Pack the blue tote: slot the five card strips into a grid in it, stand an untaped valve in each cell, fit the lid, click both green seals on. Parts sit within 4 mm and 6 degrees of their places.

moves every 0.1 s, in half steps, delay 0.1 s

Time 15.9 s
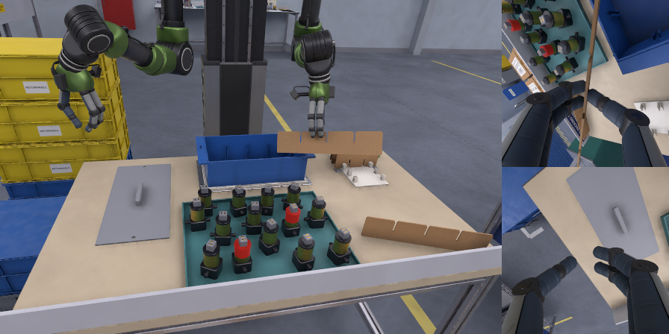C531 R401582434500600500597500475021t500480646i512518646m488518646e444555507 L552591456495583445552549570000t500509644i512494646m488494646e557552559

L457486530513576468500
L457486530515576469500
L455486529516578471500
L455486527520580472500
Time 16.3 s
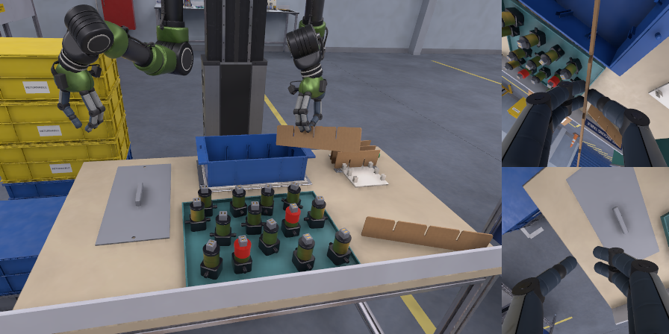C531 R401582434500600500597500475021t500480646i512518646m488518646e444555507 L545589460489588454584533544000t500509644i512494646m488494646e562552559

L455486527522580473500
L455488527524582473500
L455488529527582476500
L453488527529582477500
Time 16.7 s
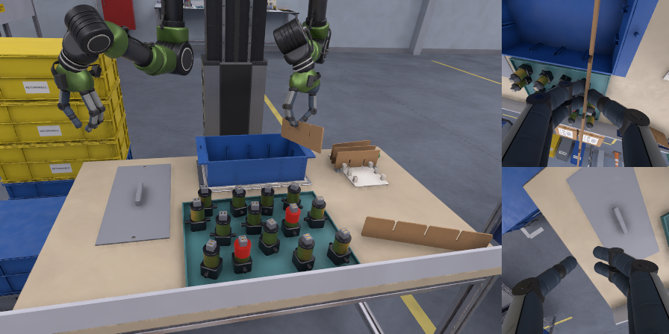C531 R401582434500600500597500475021t500480646i512518646m488518646e444555507 L538587465486595471599516505000t500509644i512494646m488494646e564552555

L453486527530584479500
L453486529528586481500
L453486529525588484500
L452486531520588487500
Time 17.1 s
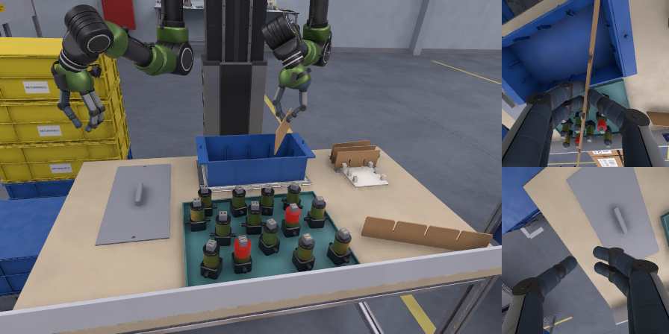C531 R401582434500600500597500475021t500480646i512518646m488518646e444555507 L531585469488599490594508468000t500509644i512494646m488494646e564553551

L452486533515590490500
L450486532510590494500
L449488534505592497500
L452504533502588499500
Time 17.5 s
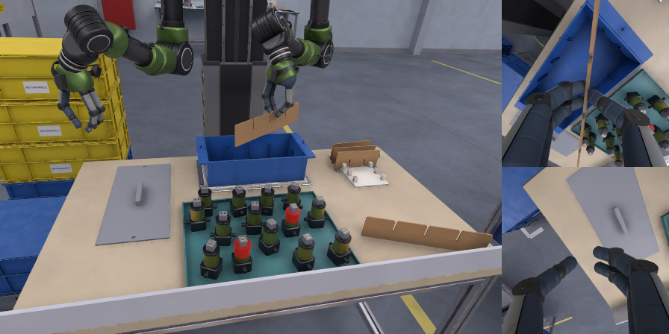C531 R401582434500600500597500475021t500480646i512518646m488518646e444555507 L524583474494600505569507428000t500509644i512494646m488494646e565554548

L456534532500584500500
L464562528500568500500
L476580519499544502500
L489572511499524502500
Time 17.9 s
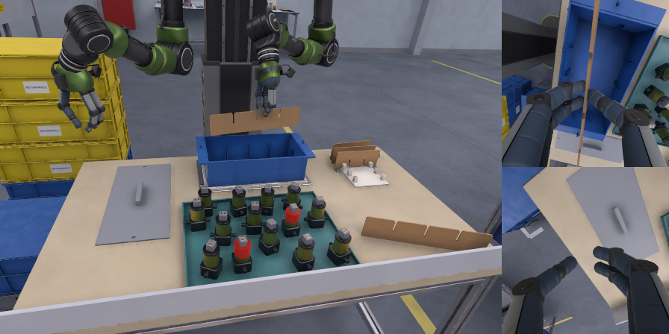C531 R401582434500600500597500475021t500480646i512518646m488518646e444555507 L516589479499600508525508404000t500509644i512494646m488494646e571552551

hold
L499522504
hold
hold
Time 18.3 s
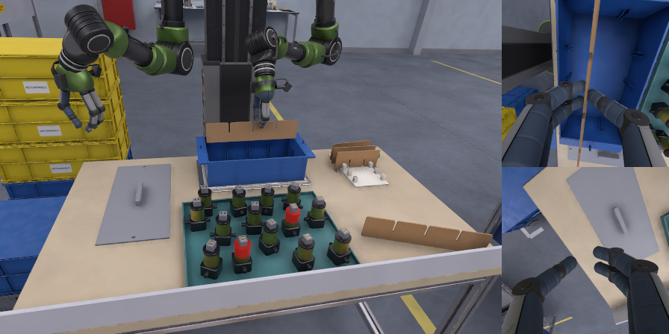C531 R401582434500600500597500475021t500480646i512518646m488518646e444555507 L515596479499600508519508402000t500509644i512494646m488494646e573552553

Lt500490496m500510496
hold
L501500504504498501500
L498500506506498502500
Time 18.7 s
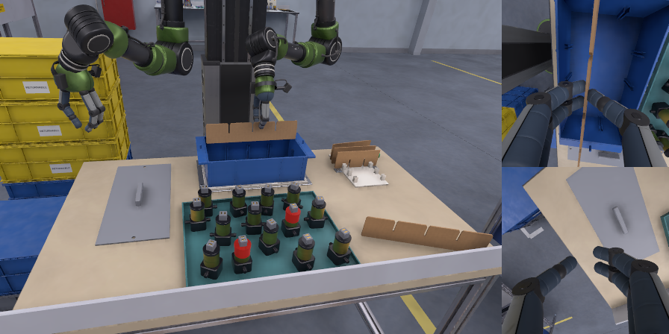C531 R401582434500600500597500475021t500480646i512518646m488518646e444555507 L515596479499600508519508402000t500509644i512494646m488494646e573552553

L498500506
L498500506504500501500
L499506504
L501514502
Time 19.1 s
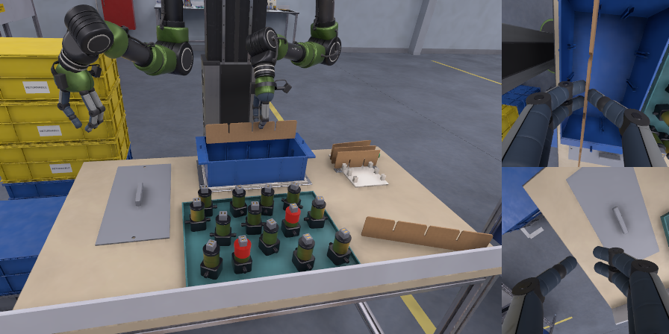C531 R401582434500600500597500475021t500480646i512518646m488518646e444555507 L515597480498599511519511402000t500509644i512494646m488494646e572552552

L501526502
L501534502
L501538502
L499538502
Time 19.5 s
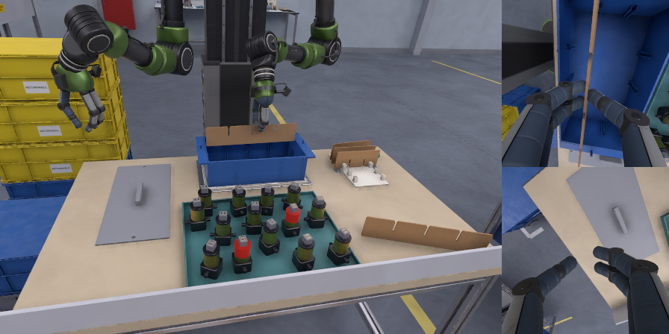C531 R401582434500600500597500475021t500480646i512518646m488518646e444555507 L515600480498599511519511403000t500509644i512494646m488494646e572552553

L501532502
L499524502
L501516502
L499512502
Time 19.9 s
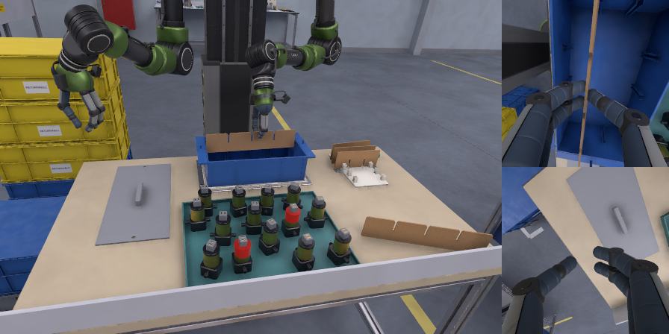C531 R401582434500600500597500475021t500480646i512518646m488518646e444555507 L515606480498599511519511403000t500509644i512494646m488494646e572552553

L499510502
L499510502
L501512502
L501514502
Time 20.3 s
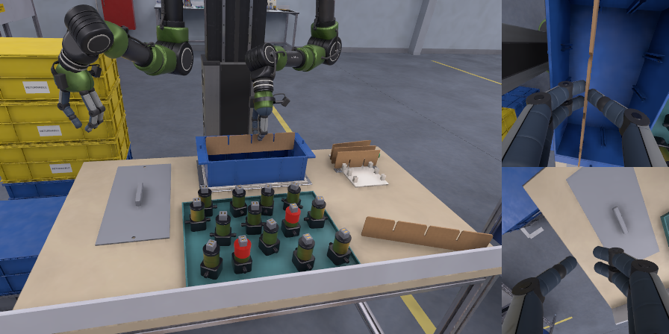C531 R401582434500600500597500475021t500480646i512518646m488518646e444555507 L514607480498599511519511402000t500509644i512494646m488494646e573552553

hold
hold
L499502502
hold
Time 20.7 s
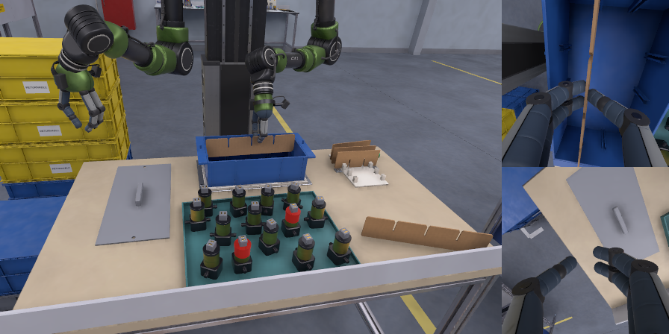C531 R401582434500600500597500475021t500480646i512518646m488518646e444555507 L515609480498599511519511402000t500509644i512494646m488494646e573552553

hold
hold
L501508502
L501520502
L501534502
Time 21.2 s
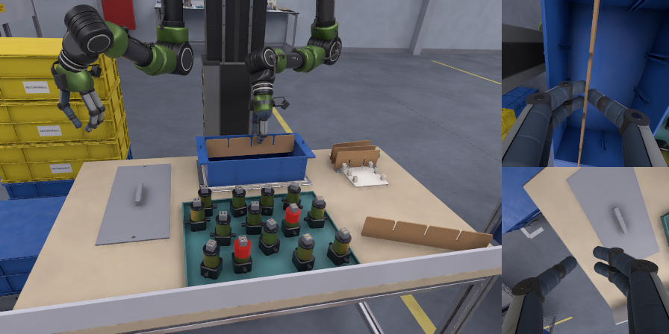C531 R401582434500600500597500475021t500480646i512518646m488518646e444555507 L515610480498599511519511402000t500509644i512494646m488494646e573552553

L501542502
L499544502
L501542502
L499534502
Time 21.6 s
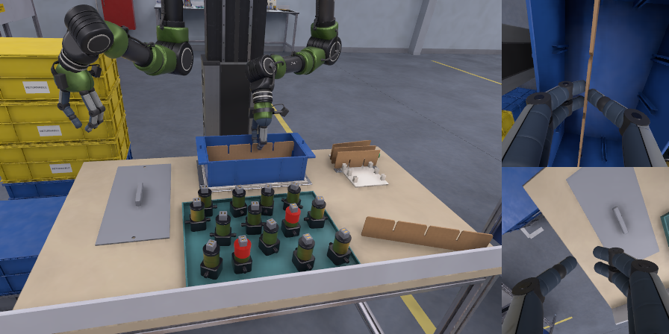C531 R401582434500600500597500475021t500480646i512518646m488518646e444555507 L515616480498599511519511402000t500509644i512494646m488494646e572552553

L501524502
L499514502
L501508502
hold
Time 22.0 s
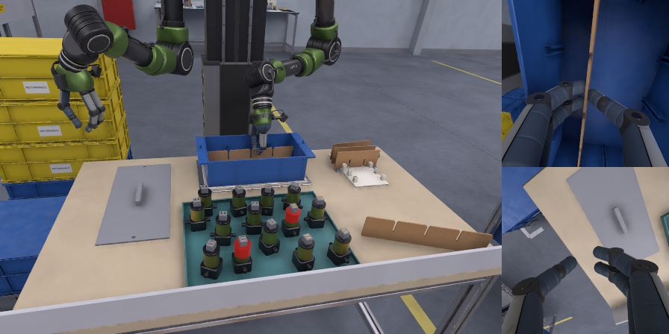C531 R401582434500600500597500475021t500480646i512518646m488518646e444555507 L515620480498599511519511402000t500509644i512494646m488494646e572552553

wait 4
Lt500495498i500504498m500505498
Lt500499500i500501500m500501500
Lt500502500i500498500m500498500
Lt500503500i500497500m500497500
Lt500504500i500496500m500496500
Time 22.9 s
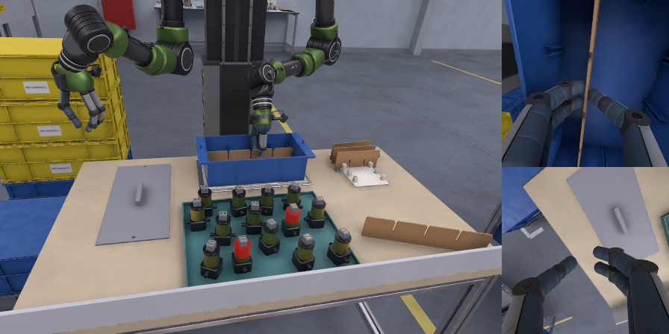C531 R401582434500600500597500475021t500480646i512518646m488518646e444555507 L515621480498599511519511402002t500511645i512493646m488493647e572552553

Lt500503500i500497500m500497500
Lt500501500i500496500m500495500
Li500496500
Lt500501500
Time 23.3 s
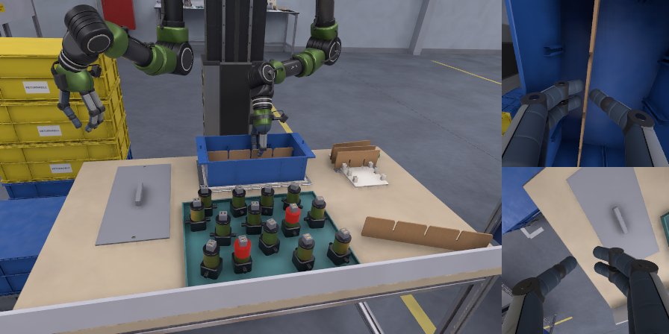C531 R401582434500600500597500475021t500480646i512518646m488518646e444555507 L515621480498599511519511402009t500514645i512489646m488488646e572552553

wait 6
L500500500
hold
hold
hold
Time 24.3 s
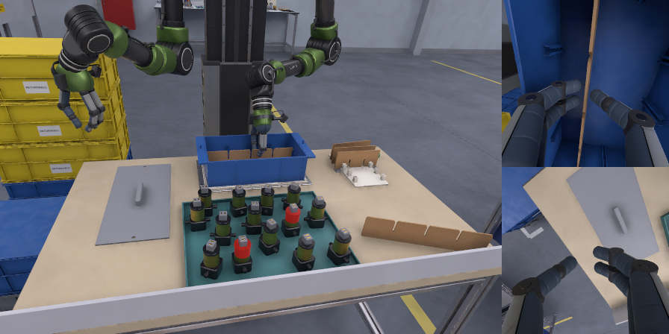C531 R401582434500600500597500475021t500480646i512518646m488518646e444555507 L515621480498599511519511402012t500515645i512486646m488486646e572552553

L501472502500498500500
L504444499500494500500
L511416490500476500500
L520408479500456500500
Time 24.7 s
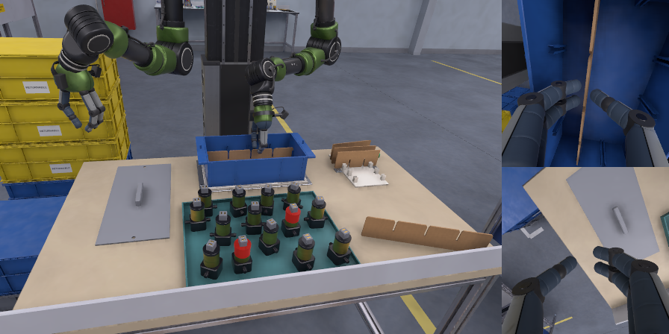C531 R401582434500600500597500475021t500480646i512518646m488518646e444555507 L515614479497599511523511403012t500515645i512486646m488486646e572552553

L528426464500434500500
L535456455500420500500
L538482450501412498500
L540492451499408498500
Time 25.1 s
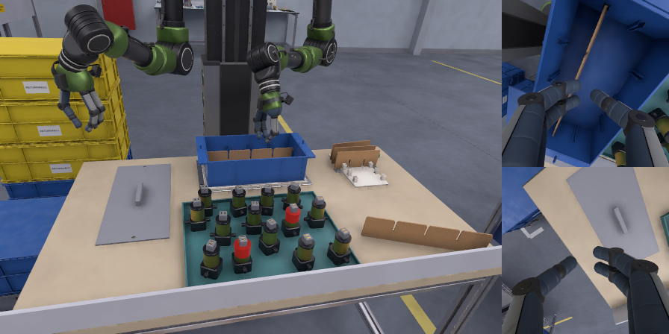C531 R401582434500600500597500475021t500480646i512518646m488518646e444555507 L519605474493599509553512416012t500515645i512486646m488486646e568553551

L541496449499408498500
L540498451496408499500
L540498451493408502500
L540498453491408504500
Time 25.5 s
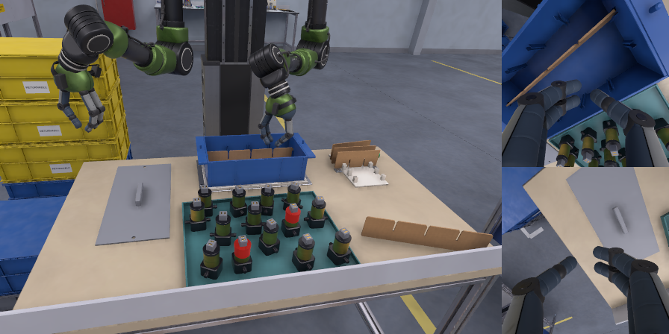C531 R401582434500600500597500475021t500480646i512518646m488518646e444555507 L526605464489599503590511458012t500515645i512486646m488486646e560555544

L542498453486408507500
L541498455481410509500
L539498455475412514500
L539498457473412517500
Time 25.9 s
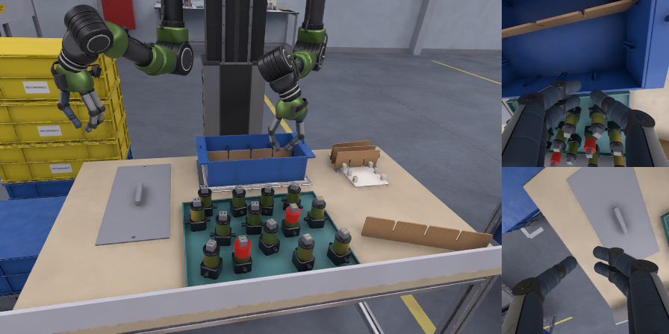C531 R401582434500600500597500475021t500480646i512518646m488518646e444555507 L531605457487599490599513499012t500515645i512486646m488486646e557555541

L539498457472414519500
L539498457471416521500
L539498457473418524500
L537498456477418525500
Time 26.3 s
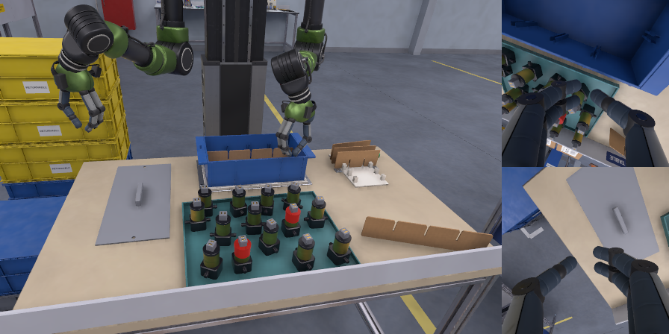C531 R401582434500600500597500475021t500480646i512518646m488518646e444555507 L538604448486593466584529545012t500515645i512486646m488486646e556555542

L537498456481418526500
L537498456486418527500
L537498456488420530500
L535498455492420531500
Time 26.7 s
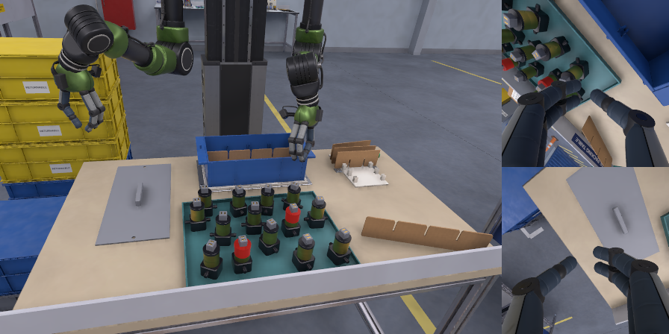C531 R401582434500600500597500475021t500480646i512518646m488518646e444555507 L544604441491588453552545573012t500515645i512486646m488486646e555555539

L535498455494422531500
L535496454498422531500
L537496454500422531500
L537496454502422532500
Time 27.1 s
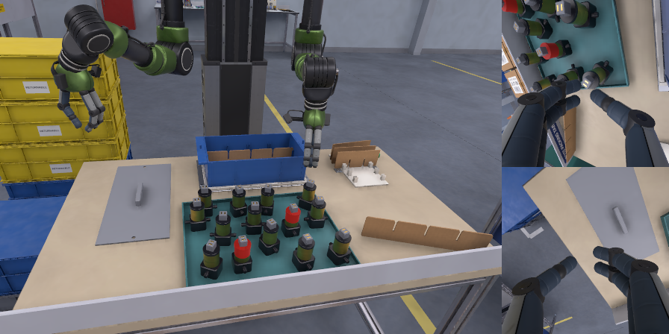C531 R401582434500600500597500475021t500480646i512518646m488518646e444555507 L549604434497585448514552584012t500515645i512486646m488486646e554556535

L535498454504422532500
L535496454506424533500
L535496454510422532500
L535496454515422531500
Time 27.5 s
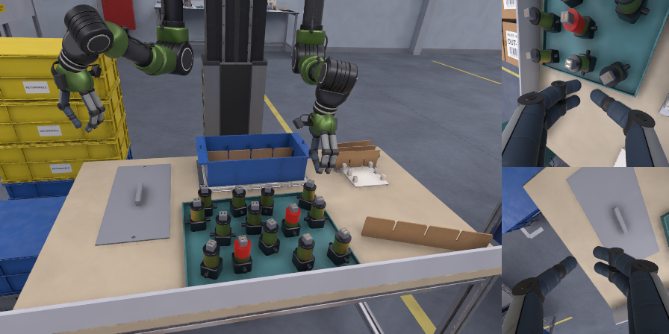C531 R401582434500600500597500475021t500480646i512518646m488518646e444555507 L554604426503587450469548582012t500515645i512486646m488486646e554555527

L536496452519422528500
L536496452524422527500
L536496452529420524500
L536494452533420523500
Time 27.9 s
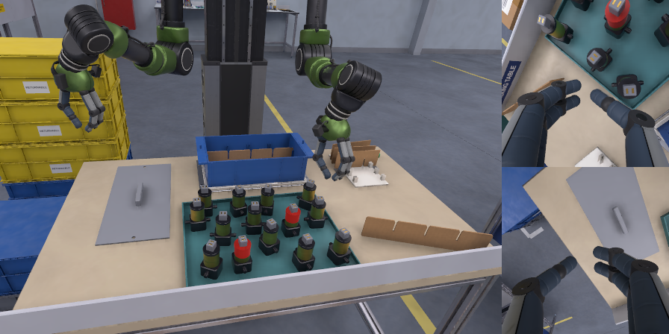C531 R401582434500600500597500475021t500480646i512518646m488518646e444555507 L561603418509593465426530561012t500515645i512486646m488486646e557553512

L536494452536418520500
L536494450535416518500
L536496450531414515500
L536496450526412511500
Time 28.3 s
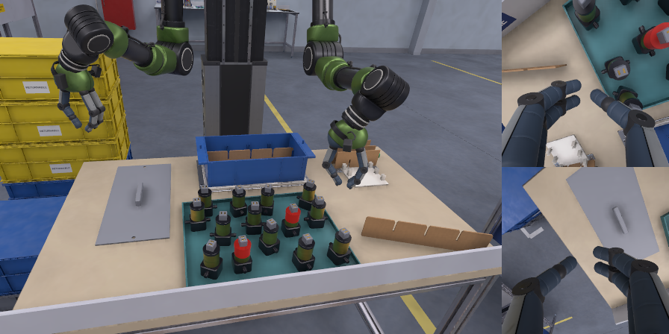C531 R401582434500600500597500475021t500480646i512518646m488518646e444555507 L566603410510599488404513525012t500515645i512486646m488486646e561548497

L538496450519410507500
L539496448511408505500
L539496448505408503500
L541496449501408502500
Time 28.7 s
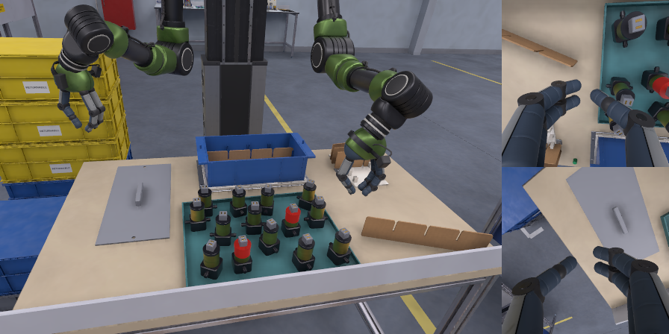C531 R401582434500600500597500475021t500480646i512518646m488518646e444555507 L572603403509600501402509483012t500515645i512486646m488486646e564544490

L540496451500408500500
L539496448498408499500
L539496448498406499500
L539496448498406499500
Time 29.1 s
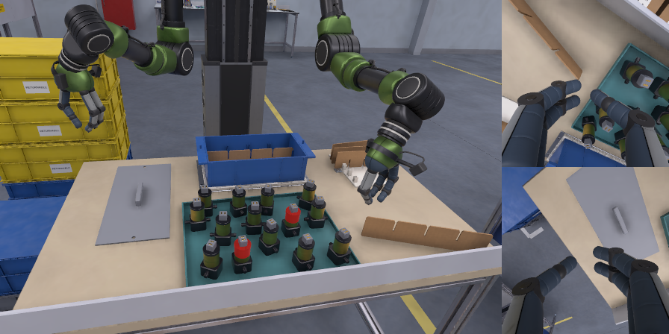C531 R401582434500600500597500475021t500480646i512518646m488518646e444555507 L579603393506600506427509433012t500515645i512486646m488486646e566541485

L540496451498408499500
L538496452498412499500
L532496457496422499500
L526496466496438499500
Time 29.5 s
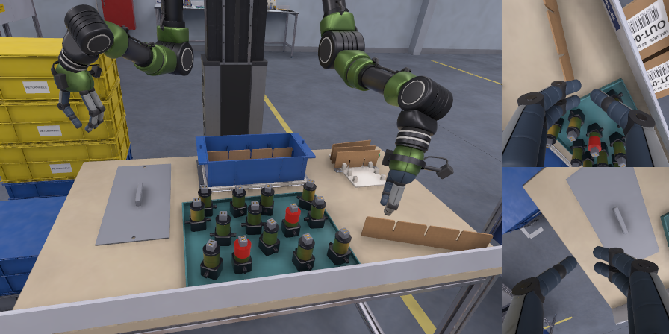C531 R401582434500600500597500475021t500480646i512518646m488518646e444555507 L585602385503600508467509406012t500515645i512486646m488486646e567538481

L516498479498460499500
hold
hold
L499498502
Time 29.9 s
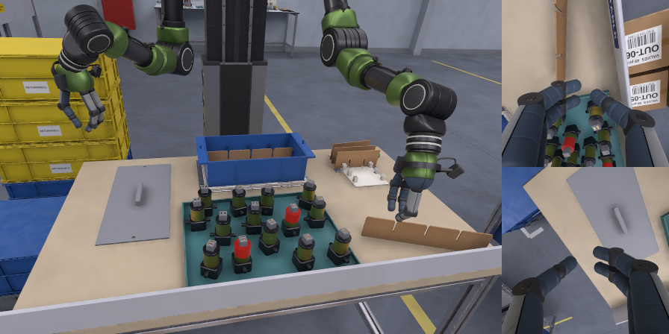C531 R401582434500600500597500475021t500480646i512518646m488518646e444555507 L587602382501600508484508402012t500515645i512486646m488486646e568537479

hold
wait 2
B500501500
B499508499
B498521498
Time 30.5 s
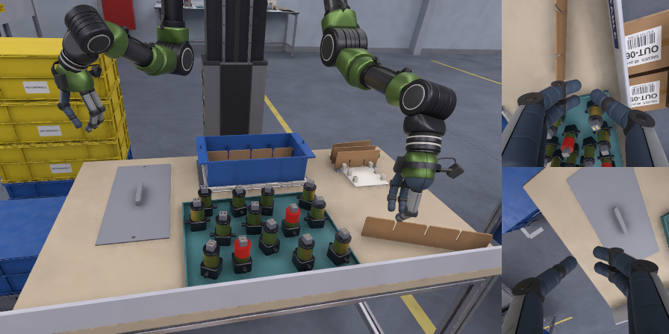C531 R401582434500600500597500475021t500480646i512518646m488518646e444555507 L587602382501600508484508402012t500515645i512486646m488486646e568537479

B496537497
B495549496
B494557496
B494559496
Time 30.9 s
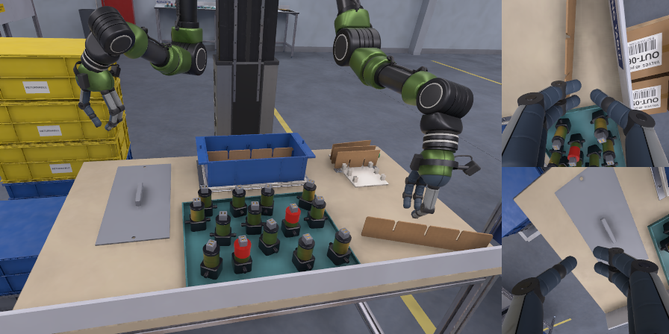C531 R418582441500600500596500474021t500480646i512518646m488518646e463555514 L603602387502600508483508402012t500515645i512486646m488486646e586537484

B494555496
B495546496
B497533497
B499518498
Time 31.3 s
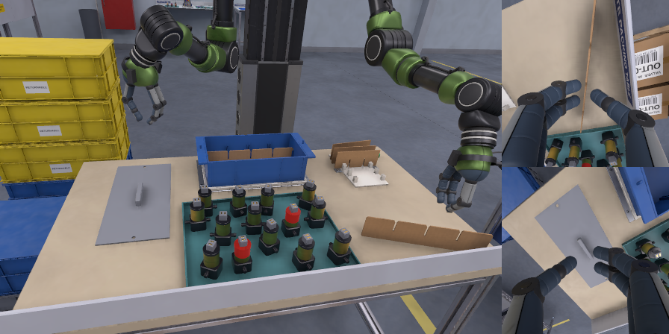C531 R437582448499600500596501473021t500480646i512518646m488518646e478555519 L622603392501600508482508402012t500515645i512486646m488486646e601537489

hold
hold
hold
hold
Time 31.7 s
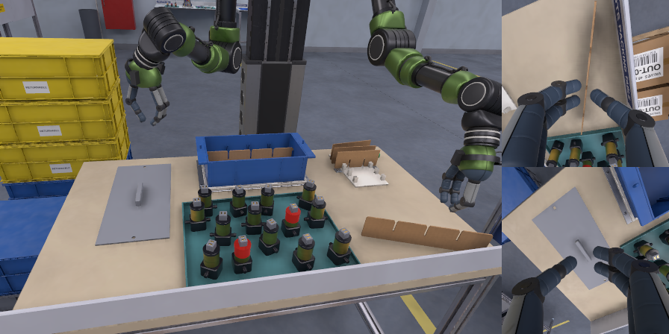C531 R436583448500600500596500472021t500480646i512518646m488518646e482555520 L621602392502600508482508402012t500515645i512486646m488486646e605537489

hold
hold
hold
hold
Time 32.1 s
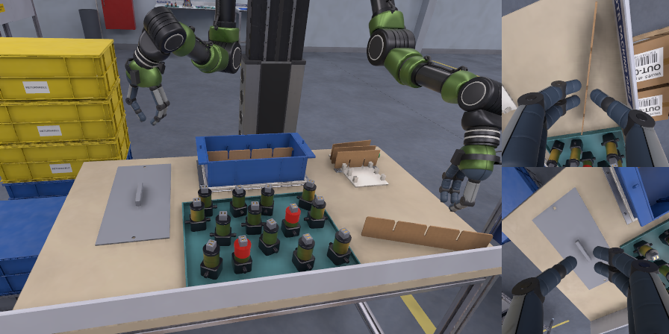C531 R438582449500600500596500473021t500480646i512518646m488518646e483555520 L623602392501600508482508402012t500515645i512486646m488486646e605537489

hold
hold
L498516501t500505500i500495500m500495500
L499538502
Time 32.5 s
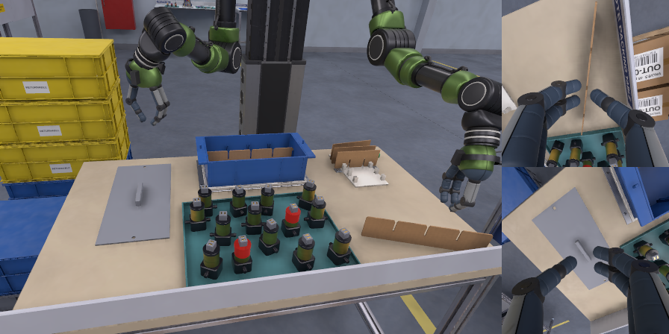C531 R437582448500600500596500473021t500480646i512518646m488518646e482555520 L622603392502600508482508402013t500516645i512485646m488486646e605537489

L499562502m500495500
L500576500
L500580500
L498576501
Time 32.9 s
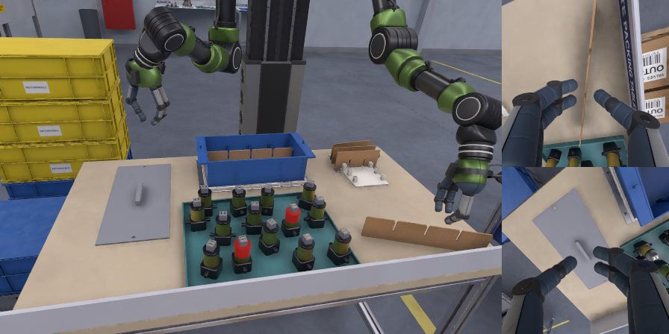C531 R437582449500600500596500473021t500480646i512518646m488518646e482555520 L622614392501600508482508402022t500520645i512481646m488481646e606534486

L499560502
L499542504
L501524504
hold
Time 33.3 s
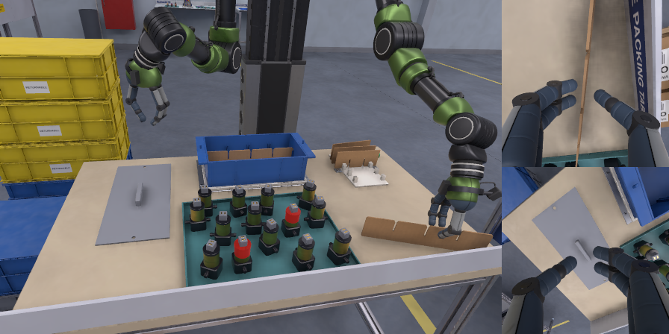C531 R437582448500600500596500473021t500480646i512518646m488518646e482555520 L622622392502600508482508402022t500520645i512481646m488481646e607531483

hold
L499498502
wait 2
Lt500496500i500504500m500505500
hold
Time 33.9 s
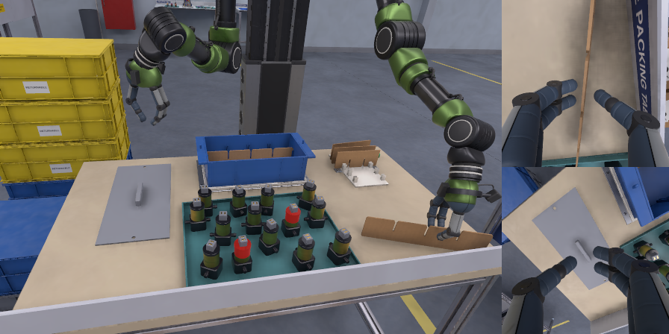C531 R437582449500600500596500473021t500480646i512518646m488518646e483555520 L622623392502600508482508402022t500520645i512481646m488481646e607531482

Li500504500m500505500
Lt500496500i500504500m500505500
Li500504500m500505500
Lt500496500i500504500m500505500
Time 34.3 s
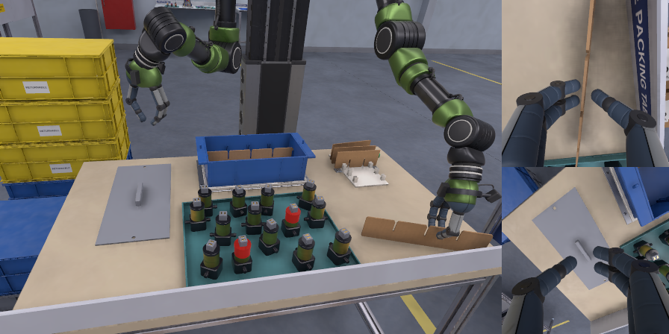C531 R437582449500600500596500473021t500480646i512518646m488518646e482555520 L622623392502600508482508402012t500515645i512486646m488487647e607531482

Lt500496500i500505500m500505500
Lt500496500i500505500m500505500
Lt500496500i500505500m500505500
Lt500496500i500505500m500504500
